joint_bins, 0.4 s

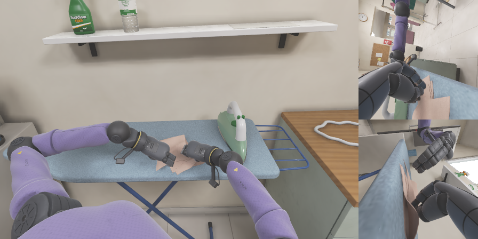R joints 95 -20 -84 41 -40 30 74, 583 301 900, 42 65 -64, -48 75 45, 0, tips 17 36 105, 26 42 106, 7 42 106. L joints -42 88 65 135 90 -43 -39, 483 310 922, 58 9 -81, -28 96 -10, 0, tips 17 -38 104, 26 -44 106, 7 -44 106. Torso joints 183. Camera 143 -130 1420, 58 63 -51, 72 -70 -5

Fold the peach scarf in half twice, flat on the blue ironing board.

129 138 124 144 127 122 134 0 128 128 128 128 128 128 128 127 128 128 128 128 128 128 128 128 0 129 128 127 128 128 128 128 127 128 128
